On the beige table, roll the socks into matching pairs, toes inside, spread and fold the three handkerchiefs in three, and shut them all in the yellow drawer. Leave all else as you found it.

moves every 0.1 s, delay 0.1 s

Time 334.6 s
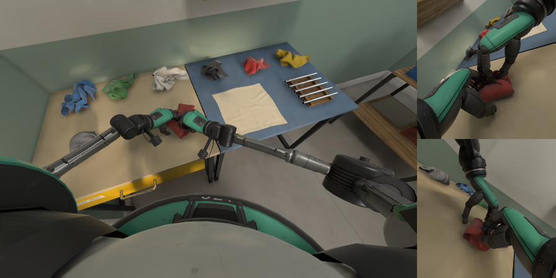C561 R474626335452581534434441547005t515537625i521557626m505557625r487558622l472559609e586582268 L461628336513597518444523420052t515485624i521418625m504418625r488422622l472420610e389573243 E505557

R501499500m499500500 L501502501503500498500t501486498i500509499m500506500r500503500l500503500
R501499499 L501502501503500498500t499502501i500502500m500501501r500502500l500501500
L501502501502500498500t499501501i500505500m500504501r500505500l500504500
R501499499 L501502501502500498500t499501501m500507500r500505500
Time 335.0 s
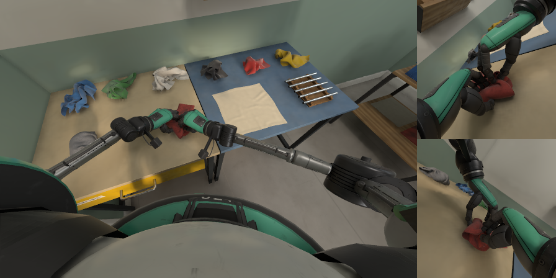C561 R475626334452581534434441547005t515537625i521557626m503557625r487558622l472559609e586582268 L461628337516596523445528421038t516476624i521423625m504422625r488425622l472422610e389574241 E505557

R501499500 L501502501502500498500m500510500r500505500
R502499500 L501502502503500499500t500497500i500504500m500505500r500505500l500504500
R502499500 L501502502502500499500t500497500i500504500m500505500r500505500l500504500
R502498499501499500500 L501502501502500499500i500506500m500505500r500505500l500504500
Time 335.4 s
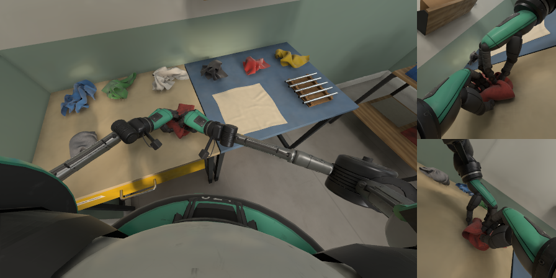C561 R475626334452581534434441547005t515537625i521557626m503557625r487558622l472559609e587582268 L462628338519594527446533423032t515475624i521427625m504429625r488431622l472427610e390574240 E505557

R502497498 L501502501502500499500t500497500i500504500m500505500l500505500
R503496498500499501500 L501502501502500499500t500497500i500504500m500506500r500504500l500505500
R504496498500499501500 L500503501501500499500t500496500i500505500m500506499l500505500
R505496498 L501503501501500498500t500496500m500506499r500504500l500505500
